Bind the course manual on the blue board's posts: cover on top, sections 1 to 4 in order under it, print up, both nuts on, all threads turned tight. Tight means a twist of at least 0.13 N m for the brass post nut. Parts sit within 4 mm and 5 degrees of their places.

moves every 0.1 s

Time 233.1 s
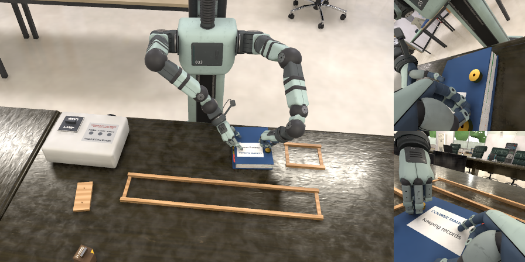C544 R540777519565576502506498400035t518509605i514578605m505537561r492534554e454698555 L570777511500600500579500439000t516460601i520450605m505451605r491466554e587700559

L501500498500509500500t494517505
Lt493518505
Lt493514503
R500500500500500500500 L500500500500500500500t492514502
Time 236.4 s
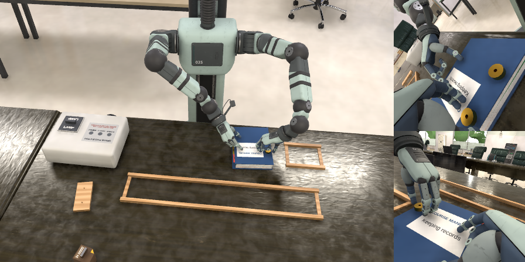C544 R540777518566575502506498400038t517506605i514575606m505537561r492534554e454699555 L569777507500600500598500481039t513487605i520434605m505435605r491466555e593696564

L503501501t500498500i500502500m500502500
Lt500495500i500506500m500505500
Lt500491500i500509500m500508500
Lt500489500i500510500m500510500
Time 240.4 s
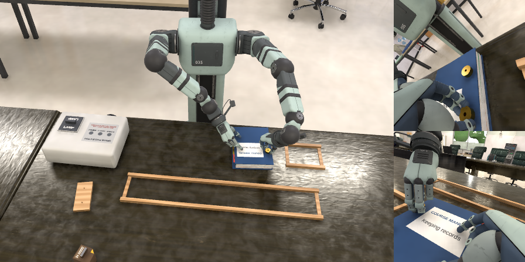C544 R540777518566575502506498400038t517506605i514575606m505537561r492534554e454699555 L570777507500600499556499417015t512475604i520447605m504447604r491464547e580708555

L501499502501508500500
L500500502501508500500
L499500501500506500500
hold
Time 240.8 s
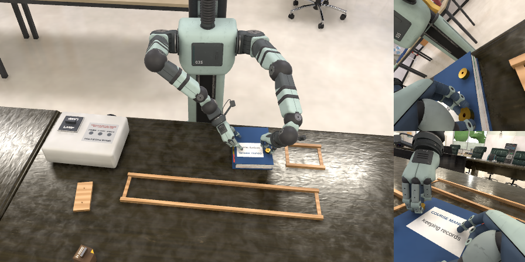C544 R540777518566575502506498400038t517506605i514575606m505537561r492534554e454699555 L570777507500600500549500413015t512475604i520448605m504447605r491464547e578710554

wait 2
Lt498485495i499507498m500507498
Lt499495498i500502499m500502499
L499499502t500501500i500499500m500499500
hold
L500499501t499500500i500499500m500499500
Lt499500500i500499500m500499500
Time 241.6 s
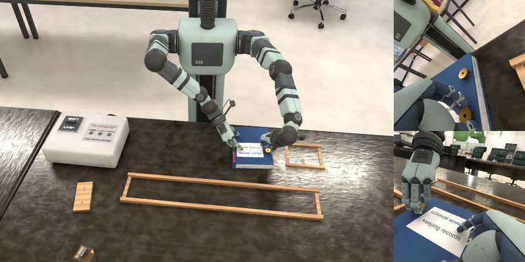C544 R540777518566575502506498400038t517506605i514575606m505537561r492534554e454699555 L570777507500600500548500413019t513478604i520446605m504445605r491464547e578710554

Lt499502500i500497500m500497500
Lt499507500i500493500m500493500r500501502
Lt499508500i500492501r500502505
Lt500505500m501495500r500502506
Li500497500
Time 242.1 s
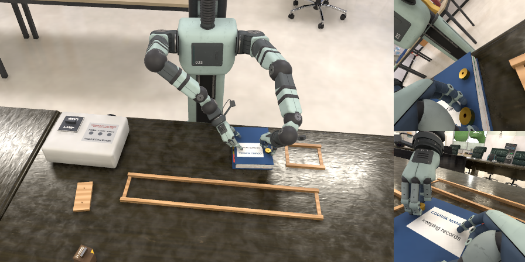C544 R540777518566575502506498400038t517506605i514575606m505537561r492534554e454699555 L570777507500600500548500412034t512485604i520438606m504438605r492466551e578710554

Lr500500504
hold
hold
hold
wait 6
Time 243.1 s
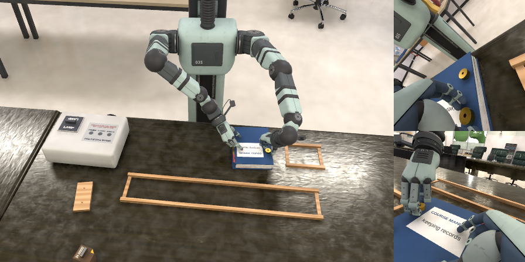C544 R540777518566575502506498400038t517506605i514575606m505537561r492534554e454699555 L570777507500600500548500413035t512485604i520437605m505437605r492466555e578710554

L499499502
hold
hold
L500500501
L500499501500498500500t500502500i500498500m500498500
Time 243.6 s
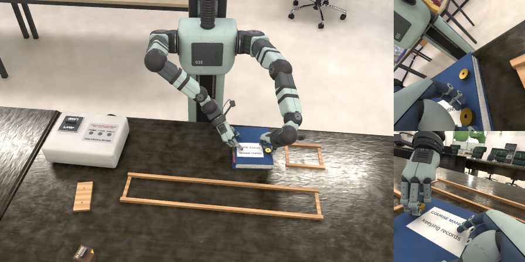C544 R540777518566575502506498400038t517506605i514575606m505537561r492534554e454699555 L570777508500600500548500413035t512485604i520437605m505437605r492466555e578709554

L500491501500491500500t500503500i500497500m500496500
L500482503500483500500
L501481512500472500500
L501485522500464500500
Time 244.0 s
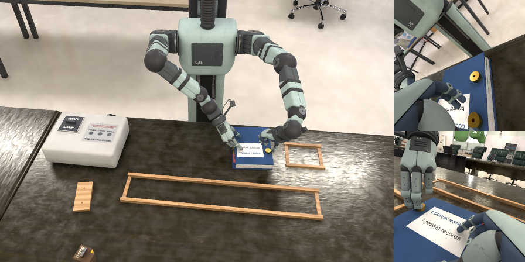C544 R540777518566575502506498400038t517506605i514575606m505537561r492534554e454699555 L570771509500600500568500427041t512488604i520434605m505433605r492466555e583700558

L502491531499459500500
L502498535499457501500e533456540
L502505535500458501500e534469540
L501511529501463501500
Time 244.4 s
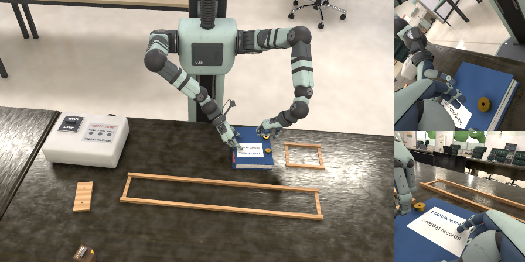C544 R540777518566575502506498400038t517506605i514575606m505537561r492534554e454699555 L570770523500600499598500480041t512488604i520434605m505433605r492466555e597682574

L500516517500474500500
R500507502 L500518506500485500500
L500512501500493500500
hold
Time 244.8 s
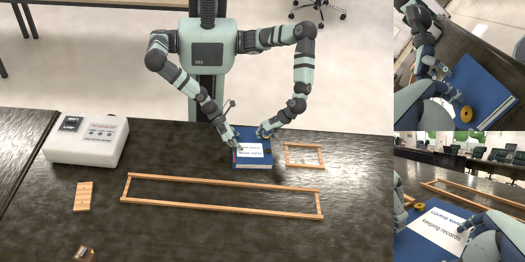C544 R540777518566575502506498400038t517505605i514575606m505537561r492534554e454699555 L570776527500600500600500507041t512488604i520434605m505433605r492466555e602681579

hold
hold
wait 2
L499500499
hold
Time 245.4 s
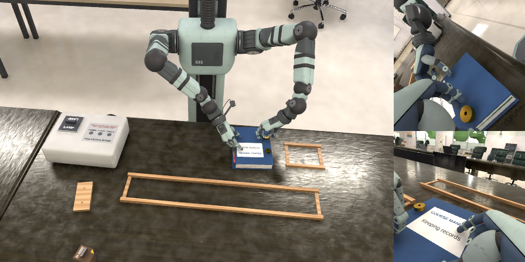C544 R540777518566575502506497400038t517505605i514575606m505537561r492534554e454699555 L570776527500600500600500507041t512488604i520434605m505433605r492466555e602681579

L499499500
hold
hold
L498501501
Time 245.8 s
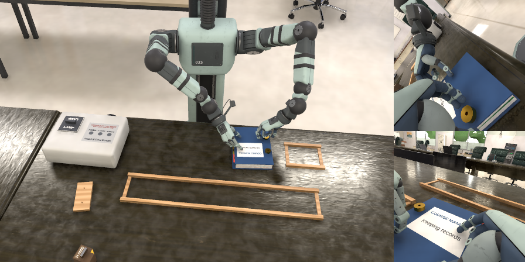C544 R540777518566575502506498400038t517505605i514575606m505537561r492534554e454699555 L570776527500600500600500507041t512488604i520434605m505433605r492466555e602681579

L497502502t500497500i500501500m500501500
L497502502t500494500i500505500m500505500
Lt500491500i500508500m500508500
Lt500489500i500511500m500510500
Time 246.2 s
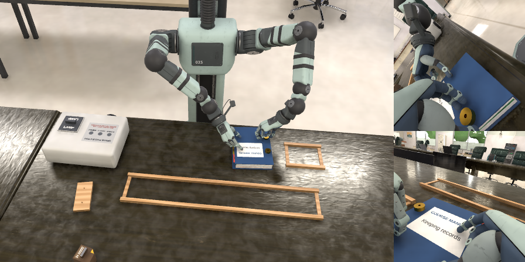C544 R540777518566575502506498400038t517505605i514575606m505537561r492534554e454699555 L569777527500600500600500507032t512482604i520439605m505438605r492466555e602681579

Lt500489500i500511500m500511500
Lt500495500i500505500m500506500
Lt501497498i499499499m500499499r500500499
Lt502489496i499501499m500501498r500500497
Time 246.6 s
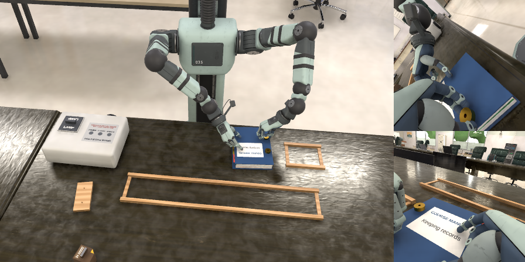C544 R540777518566575502506498400038t517505605i514575606m505537561r492534554e454699555 L569777527500600500600500507019t512477605i520446605m505445605r492466555e602681579

Lt502480493i499506498m500506497
Li499507498
L499499500500501500500t502480493i499509497m499509497r500500498
L498499500500505500500t502480493i499509497r500500498
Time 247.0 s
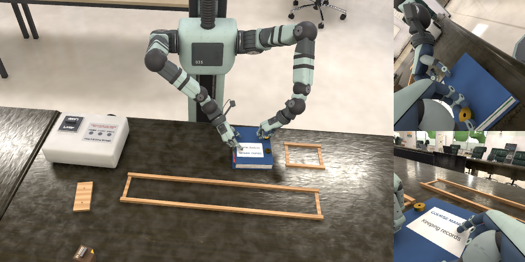C544 R540777518566575502506498400038t517505605i514575606m505537561r492534554e454699555 L569777527500600500600500507016t513475604i520447604m505446604r492466552e602681578

L498499500500511500500r500500498
L498499500500517500500t502479493r500500498
L499499500500521500500r500500498
L498499500500523500500
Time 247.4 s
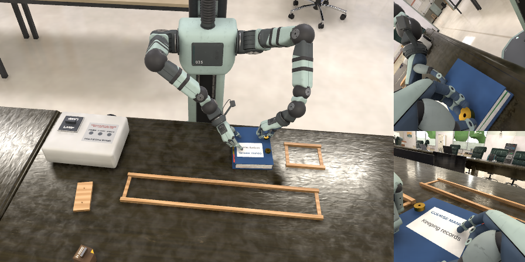C544 R540777518566575502506498400038t517505605i514575606m505537561r492534554e454699555 L570777527500600500599500485015t515475604i520448604m504447604r492466550e598682574

L498500500500523500500t499479492r500499498
L498499501500519500500
L499499501500515500500t495480492m501506498
hold
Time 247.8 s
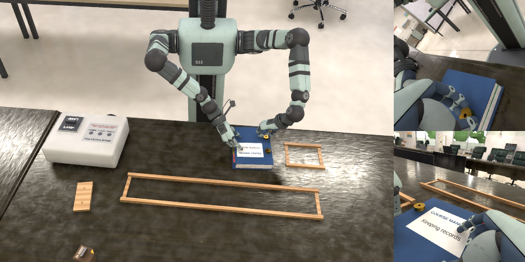C544 R540777518566575502506497400038t517505605i514575606m505537561r492534554e454699555 L570777527500600500591500459014t518475604i520448604m504448604r492465548e592684570

L498500500500503500500t494480492r500499499
hold
hold
Lt492480492
L499500501500502500500
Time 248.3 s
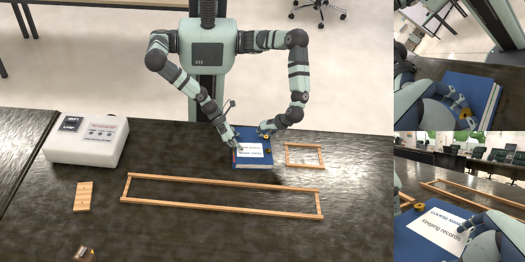C544 R540777518566575502506497400038t517505605i514575606m505537561r492534554e454699555 L569777527500600500590500457014t517475604i520448604m505448604r491464547e592684569

L499500501500506500500
L499500500500510500500
L498500500500512500500
L498500500500511500500t492480492
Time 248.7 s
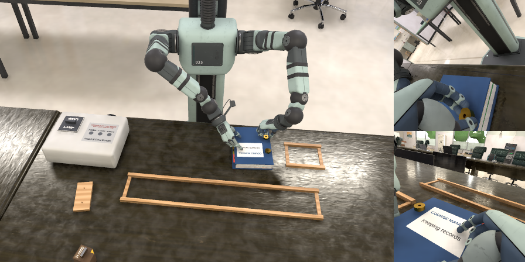C544 R540777518566575502506497400038t517505605i514575606m505537561r492534554e454699555 L570777528500600500585500447015t516475604i520448604m505447604r491464547e590685567

L498499500500508500500
hold
hold
L498499500499507500500
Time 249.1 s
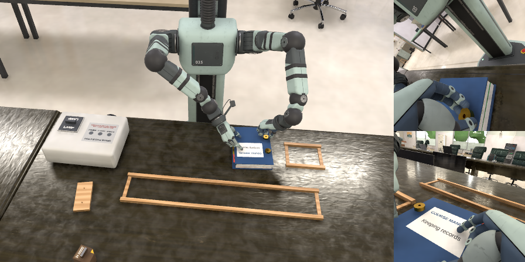C544 R540777518566575502506497400038t517505605i514575606m505537561r492534554e454699555 L570777528500600501581500442014t516475604i520448604m505447605r491464547e588685566

L498500500499513500500t491480492i499507498m500508496
L497500500500516500500
L497499500500515500500
L497499500500511500500
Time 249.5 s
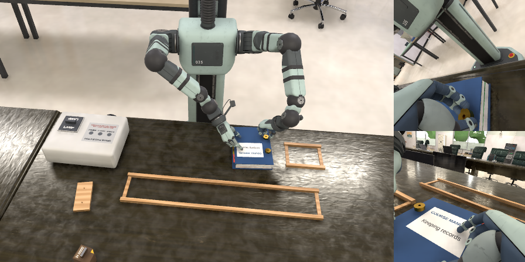C544 R540777518566575502506497400038t517505605i514575606m505537561r492534554e454699555 L570777528500600500569500428014t515475604i520450604m505447604r491464547e583686564

hold
hold
L497499499
hold
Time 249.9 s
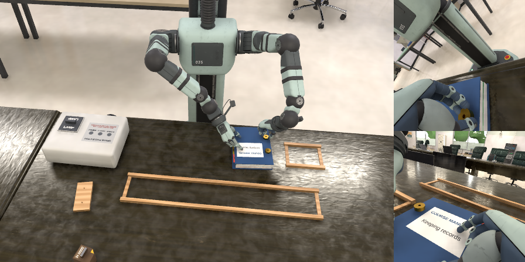C544 R540777518566575502506497400038t517505605i514575606m505537561r492534554e454699555 L570777528501600501566500425014t515474604i520449604m505446604r491464547e582686563

L497499499499505500500
L497499499499508500500
L497500499500510500500
L497500500500510501500
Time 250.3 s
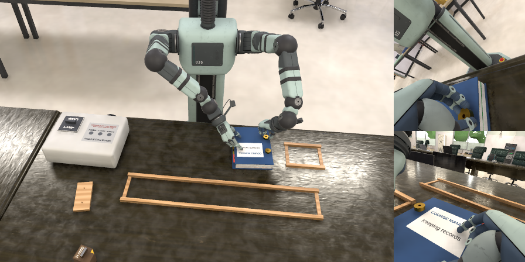C544 R540777518566575502506497400038t517505605i514575606m505537561r492534554e454699555 L570777528501600500558500419014t516474604i520449604m505446604r491464547e580686562

L497499500500507501500
hold
hold
hold
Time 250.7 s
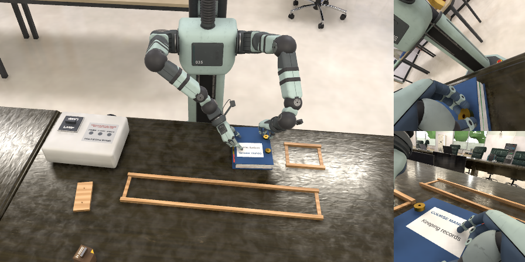C544 R540777518566575502506497400038t517505605i514575606m505537561r492534554e454699555 L570777528500600501556500417014t515474604i520449604m505446604r491464547e579687562

L496499499499502500500
L496499499499504500500
L496499499499507500500
L496500499500508500500
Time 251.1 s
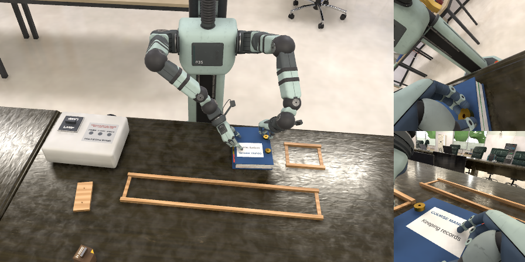C544 R540777518566575502506497400038t517505605i514575606m505537561r492534554e453699555 L570777527501600500551500414014t516474604i520449604m505446604r491464547e577687561

L496500499500508501500
hold
hold
hold
L496499500t494490497i499503499m500505498
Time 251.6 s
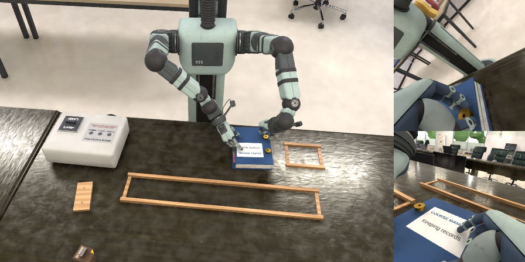C544 R540777518566575502506497400038t517505605i514575606m505537561r492534554e454699555 L570777527500600500547500412014t516474604i520449604m505446604r491464547e576687561

Lt501500500i500501500m500501500
Lt500501500i500499500m500499500
L497499500
Lt497500500i500499500m500498500
Lt497500500i500499500m500498500
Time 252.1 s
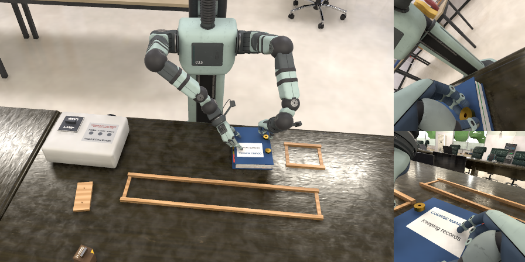C544 R540777518566575502506497400038t517505605i514575606m505537561r492534554e454699555 L570777527500600500546500411018t518477604i521447605m504445604r491464547e576687561

Lt497504499i500495499m500495500
Lt496508500i500491500m500492501r500501504
Lt495509500i499491501m501494501r500502505
Lt497505500i499495501r500502506
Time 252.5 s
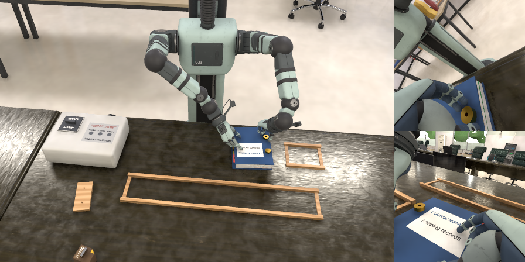C544 R540777518566575502506497400038t517505605i514575606m505537561r492534554e454699555 L569777527500600500546500411033t514484604i521438605m505438605r492465550e576687561

Lt499501500r500501505
Lt500499500
Lr500500502
hold
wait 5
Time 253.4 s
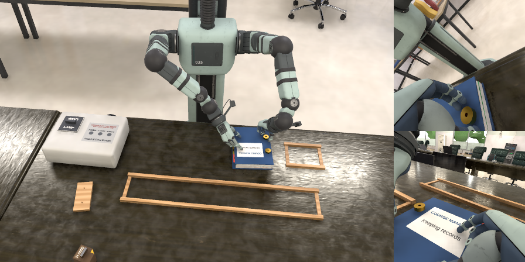C544 R540777518566575502506497400038t517505605i514575606m505537561r492534554e454699555 L569777527500600500546500411035t513485604i520437605m505437605r492466555e576687561

L500490500500492500500t500502500i500498500m500498500
L500481498500482500500t500503500i500497500m500496500
L500481490499471500500
L500486480499462500500
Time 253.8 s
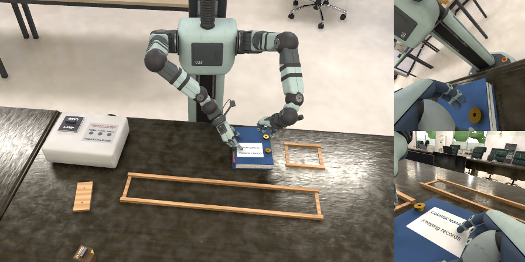C544 R540777518566575502506497400038t517506605i514575606m505537561r492534554e454699555 L569771525500600500566500425040t513487604i520435605m505434605r492466555e583684565

L500493470500458500500
L499498465500457500500
L498505466500457501500
L499509472499461501500
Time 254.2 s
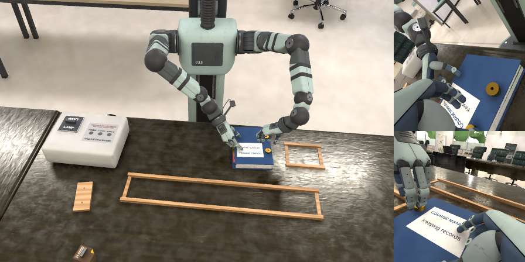C544 R540777518566575502506498400038t517505605i514575606m505537561r492534554e454699555 L569770512500600500598500478041t513488604i520434605m505433605r492466555e594689567

L500515484499472500500
L499518494499484500500e508509501
L499512499499493500500e506507500
hold
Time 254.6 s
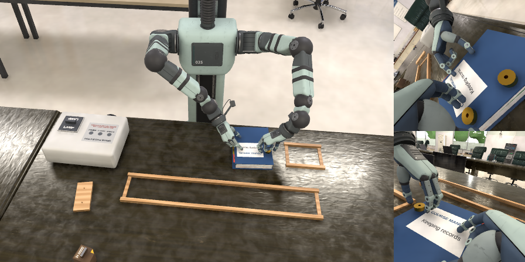C544 R540777518566575502506498400038t517505605i514575606m505537561r492534554e454699555 L569776507500600500600500507041t513488604i520434605m505433605r492466555e598692568

hold
L499500501
hold
hold
L500501501
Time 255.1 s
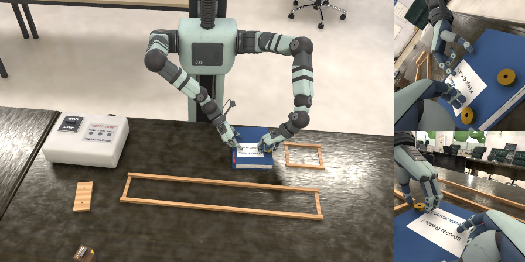C544 R540777518566575502506497400038t517505605i514575606m505537561r492534554e454699555 L569776507500600499600500507041t513488604i520434605m505433605r492466555e598692568

L499502501t500498500i500502500m500502500
Lt500494500i500505500m500505500
Lt500491500i500508500m500509500
L500500501t500489500i500510500m500510500
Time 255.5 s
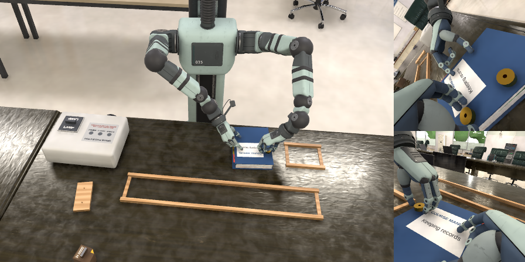C544 R540777518566575502506497400038t517505605i514575606m505537561r492534554e454699555 L569777507500600499600500507028t513481604i520440605m505440605r492466555e598692568

Lt500489500i500511500m500511500
Lt500498500i500502500m500501500
Lt501494498i499502499m500503498r500500499
Lt502485494i499506497m499507496r500500497
L499500500500501500500t502480493i498509497m499510496
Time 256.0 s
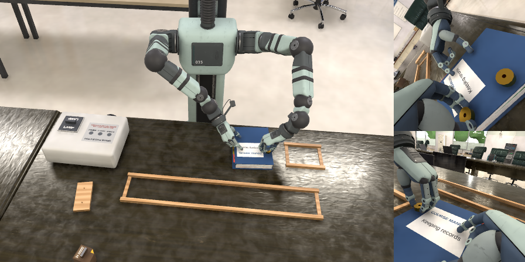C544 R540777518566575502506497400038t517505605i514575606m505537561r492534554e454699555 L569777507500600499600500507017t513476604i520446605m505445605r492466554e598693568

L499499500500505500500
L499499501500510500500t502480493i499510497m500510496r500500498
L499499501500515500500m500509497r500500498
L499499501500519500500t501480493r500500498
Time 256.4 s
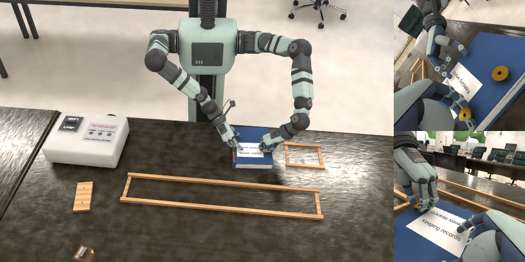C544 R540777518566575502506497400038t517505605i514575606m505537561r492534554e454699555 L569777507500600499600500494015t514475604i520448604m504447604r492466551e596694566

L499499501500521499500i498508498r500500498
L499499501500521499500
L499499500500518500500t498480492r500499498
L499500500500513500500
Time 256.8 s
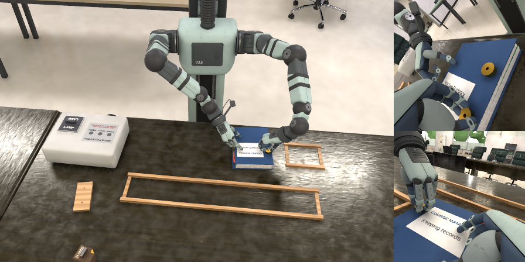C544 R540777518566575502506497400038t517505605i514575606m505537561r492534554e454699555 L569777508500600499594499465014t516474604i520448605m504447605r492466549e591698562

L499500500500507500500
Lt495481493i499509497r500499499
hold
Lt493481493r500499499
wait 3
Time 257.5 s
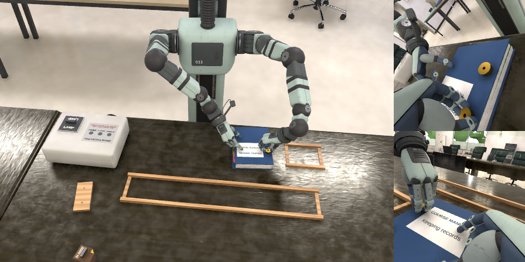C544 R540777518566575502506497400038t517505605i514575606m505537561r492534554e454699555 L570777507500600500591500459014t517474604i520448605m504448605r492464547e590699561

L499499501500501500500t492481492m501508497
L499499501500507500500
L499500500500512500500
L499500500500515500500
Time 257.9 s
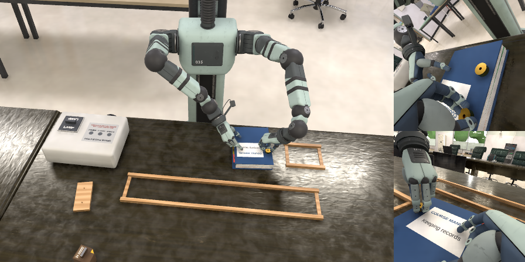C544 R540777518566575502506497400038t517505605i514575606m505537561r492534554e454699555 L570777508500600500586500449013t516474604i520448605m505447605r492464547e588701560

L498499500500515500500t491481492i499507497
L498499500500510499500
hold
hold
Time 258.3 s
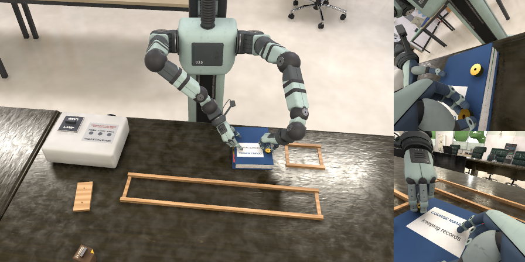C544 R540777518566575502506497400038t517505605i514575606m505537561r492534554e454699555 L570777508500600500580500440013t516474604i520450604m505446605r492464547e586703558

Lt490482492m500510495
L498499499499501500500
L498499499499506500500i499505499
L498499499500511500500
L498499500500514500500
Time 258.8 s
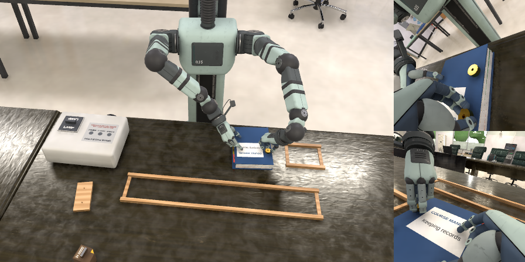C544 R540777518566575502506497400038t517505605i514575606m505537561r492534554e454699555 L570777508500600500573500432013t516473604i520449605m504446605r492464547e584704557

L497499500500514500500
L497499500500509500500
hold
hold
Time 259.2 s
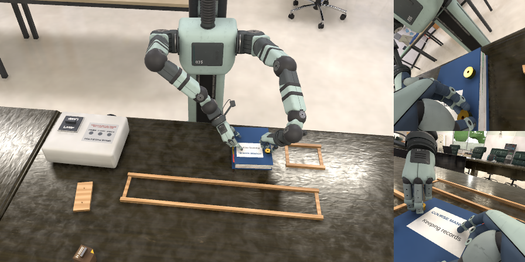C544 R540777518566575502506497400038t517505605i513575606m505537561r492534554e454699555 L570777508500600500566500425011t514473603i519452604m505446605r492464547e582706556

L497499499499501500500i500502499
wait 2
Lt495491497i500501500m500506498
Lt500501500i499500500m500501500
Lm500499500
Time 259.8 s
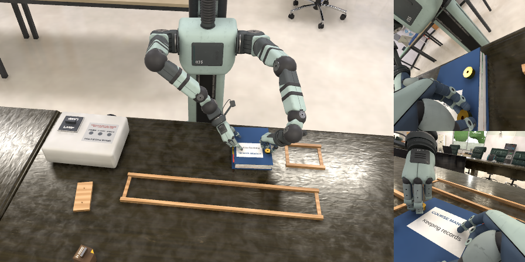C544 R540777518566575502506497400038t517505605i513575606m505537561r492534554e454699555 L570777508500600500565500424013t515474604i520452604m505445605r492464547e582706556

Li500499500
Lt498500500i500499500m500499500
L498499500t498500500i500499500m500499500
Lt497504500i500495500m500496500
Lt496509500i500487500m500492500r500501504
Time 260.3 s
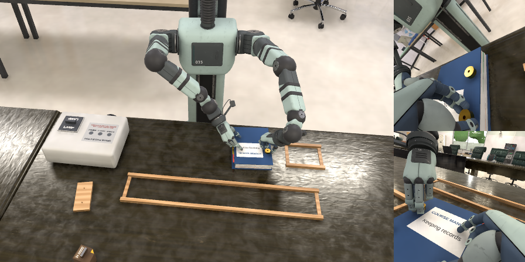C544 R540777518566575502506497400038t517505605i513575606m505537561r492534554e454699555 L570777507500600500565500424019t516477604i520448604m505443605r492464547e582706556

Lt495510500i500485500m500494500
Lt498507500i500492501r500501504
Lt500502500r500501504
Lt501499500r500501504
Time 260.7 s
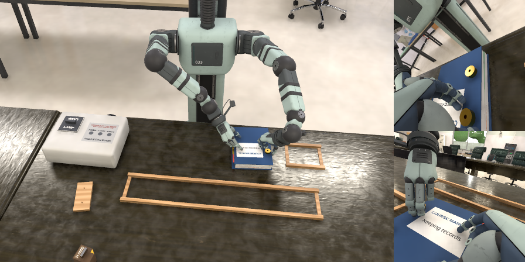C544 R540777518566575502506497400038t517505605i513575606m505537561r492534554e454699555 L569777507500600500565500424037t512486604i520436605m505437605r492466552e581706556

Li500501500
Lr500500502
hold
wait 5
L501500502
